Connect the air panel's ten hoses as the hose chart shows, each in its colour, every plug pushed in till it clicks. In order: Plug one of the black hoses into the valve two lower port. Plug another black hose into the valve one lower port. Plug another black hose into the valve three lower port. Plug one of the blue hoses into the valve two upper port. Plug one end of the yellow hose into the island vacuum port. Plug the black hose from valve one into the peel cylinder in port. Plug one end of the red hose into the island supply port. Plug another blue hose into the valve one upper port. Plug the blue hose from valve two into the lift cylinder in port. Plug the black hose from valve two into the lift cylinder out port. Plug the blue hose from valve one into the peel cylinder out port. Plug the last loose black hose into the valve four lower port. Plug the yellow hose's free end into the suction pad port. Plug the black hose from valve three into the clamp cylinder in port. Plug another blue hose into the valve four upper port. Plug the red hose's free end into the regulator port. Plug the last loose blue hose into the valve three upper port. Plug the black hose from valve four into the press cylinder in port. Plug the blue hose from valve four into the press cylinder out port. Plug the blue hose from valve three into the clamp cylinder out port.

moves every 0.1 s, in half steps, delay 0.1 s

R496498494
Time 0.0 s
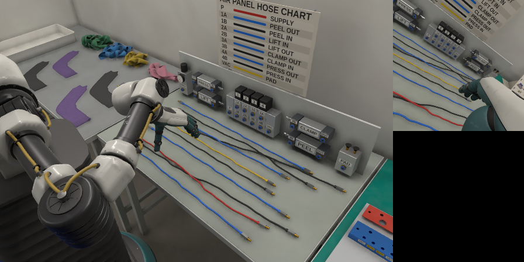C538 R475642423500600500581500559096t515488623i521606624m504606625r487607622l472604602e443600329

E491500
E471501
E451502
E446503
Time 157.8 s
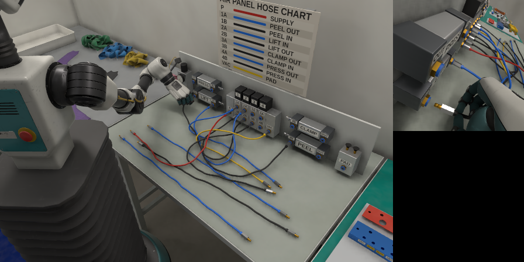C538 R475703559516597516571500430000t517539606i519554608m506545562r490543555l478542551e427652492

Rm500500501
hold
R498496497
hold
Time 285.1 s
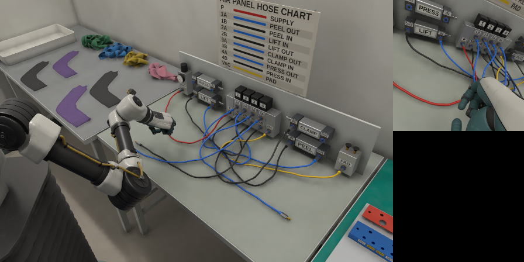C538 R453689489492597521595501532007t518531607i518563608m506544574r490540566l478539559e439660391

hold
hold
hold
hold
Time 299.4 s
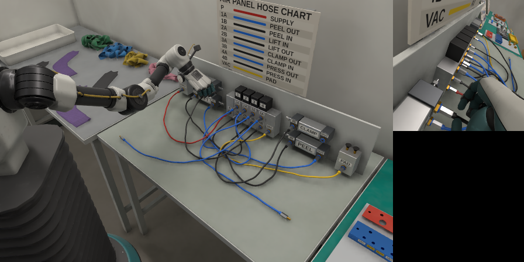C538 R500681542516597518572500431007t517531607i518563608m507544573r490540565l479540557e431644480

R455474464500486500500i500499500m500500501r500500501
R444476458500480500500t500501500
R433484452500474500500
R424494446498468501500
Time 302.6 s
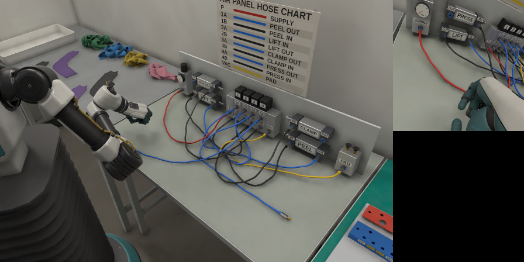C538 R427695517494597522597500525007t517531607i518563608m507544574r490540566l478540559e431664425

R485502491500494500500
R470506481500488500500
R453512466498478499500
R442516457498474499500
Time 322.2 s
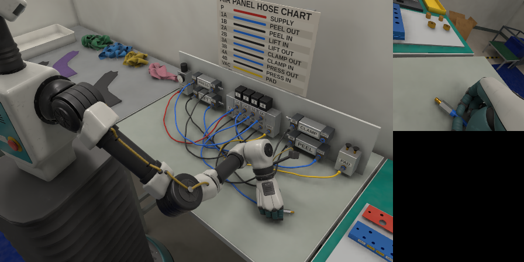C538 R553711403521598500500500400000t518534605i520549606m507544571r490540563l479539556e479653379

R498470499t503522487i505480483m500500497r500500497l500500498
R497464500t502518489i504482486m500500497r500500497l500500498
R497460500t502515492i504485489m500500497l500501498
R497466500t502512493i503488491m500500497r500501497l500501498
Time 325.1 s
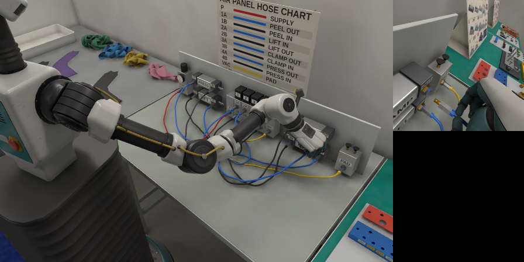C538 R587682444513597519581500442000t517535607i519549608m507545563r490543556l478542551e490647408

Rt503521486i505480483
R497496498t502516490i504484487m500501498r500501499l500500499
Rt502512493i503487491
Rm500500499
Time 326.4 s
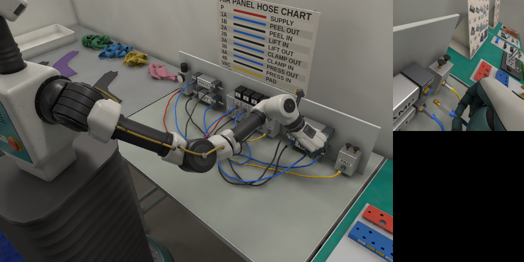C538 R588682444514597519581500441000t517534607i519550608m507545562r489543556l478542551e490646410

R510496500
hold
hold
hold
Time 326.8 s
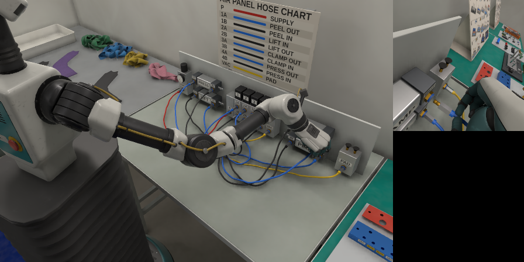C538 R591682444514597519581500441000t517534607i519550608m507545562r489543556l478542551e491645413

hold
hold
R502494501
R505494504
R505496506
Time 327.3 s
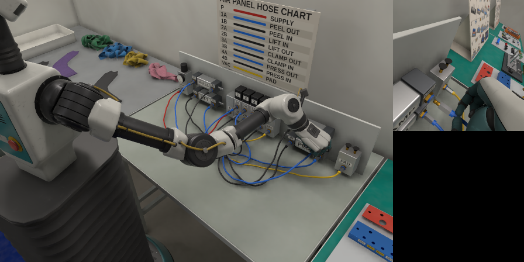C538 R591682445514597519581500441000t517534607i519550608m507545562r489543556l478542551e491645413

R504496508500500497500
hold
hold
Rt502515491i504485488
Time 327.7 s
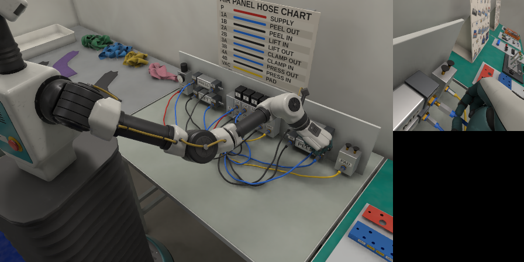C538 R592682446515597519581499441000t517534607i519550608m507545562r489543556l478542551e491644416

Rt502517489i504483486
Rt501513492i503486490r500501499
R499494504t501512493i503487491
R505494511t502515492i504485489
R508494516t502517489i504483486
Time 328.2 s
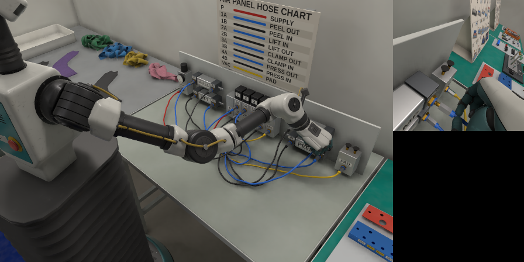C538 R593682446515597519581499441000t518534607i519550608m507545562r489544556l478542551e491643417

R513494519t503520487i505481484
R513494519t503522485i505480482
Rt503524483i505478480
R508492520t504525483i506478480
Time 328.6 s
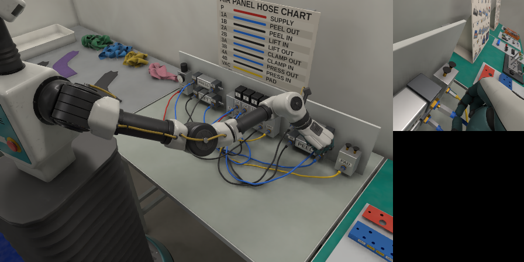C538 R594682446514597518581499441000t518534607i519549608m507545562r490544556l478542551e492640422

hold
hold
hold
R500494507m500500501l500499500
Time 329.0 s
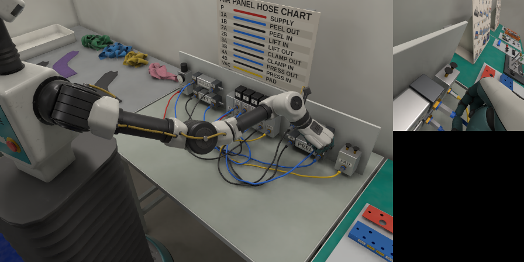C538 R594682447514597518581499441000t518535607i519549608m507545562r490544556l478542551e492640423

R494494501t503519488i504485487m500499503r500498502l500499501
R496494499t501507496i501500496m500497505r500499503l501499503
R496494499t500497500i499512500m499499507r500497509l501498507
R496488499t500496500i498513500r500499505l501499505
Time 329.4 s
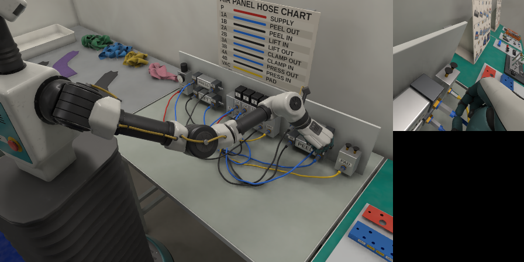C538 R594682448515597519581499441000t518535607i519550608m507544565r490542557l478541552e491642420

R494480495t500497501m499500506
R485472487499504502500t499487500i497515500m500500505r500500502l500500502
R475464477499508502500t499488501i498513500m500499503
R461452465499514502500m500500502
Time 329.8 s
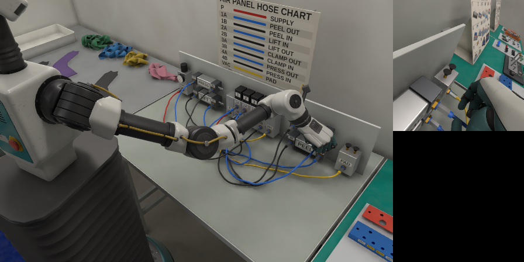C538 R593680447515597519581499441009t517530607i517565608m506543572r490541563l479540557e492642418

R448446452500520503500t500496500i500504500r500500502l500500501
R441446445500526503500t500499499
R439448441499532502500t500499499
R436450439498534503500
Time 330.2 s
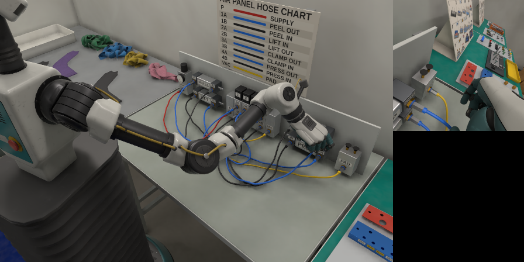C538 R584670438517597517572500430024t517520607i517575608m506543574r490541565l478540559e492644403

R437452440499534504500
R448460452499528504500
R461468465499520504500
R478482479500512503500
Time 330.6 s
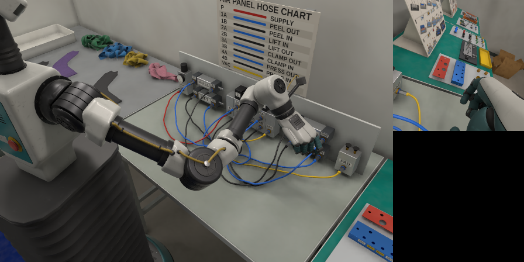C538 R573661426519597512554500416025t517519606i517575608m506543574r490541566l478540559e493637387

hold
hold
R497496500499500502500
hold
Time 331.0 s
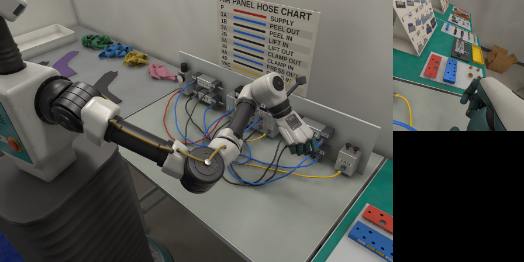C538 R570660424518598511550501413025t517519606i517575608m506543574r490541566l478540559e494633382

R497496500
hold
hold
hold
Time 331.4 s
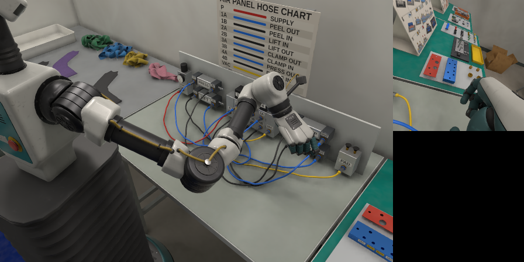C538 R570660424518598511550501413025t517519606i517575608m506543574r490541566l478540559e494634383

hold
hold
hold
hold
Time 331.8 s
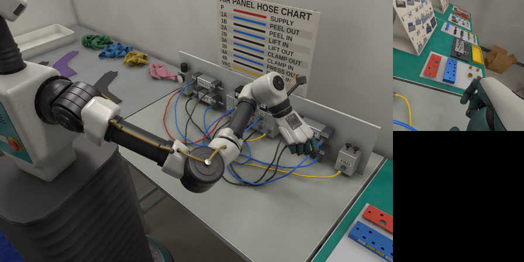C538 R570660424518598511550501413025t517519606i517575608m506543574r490541566l478540559e494634383

hold
hold
hold
hold
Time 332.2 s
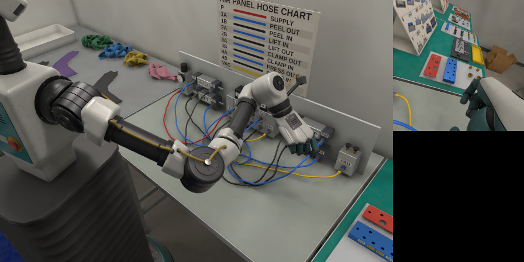C538 R570660424518598511550500413025t517519606i517575608m506543574r490541566l478540559e494634383

done
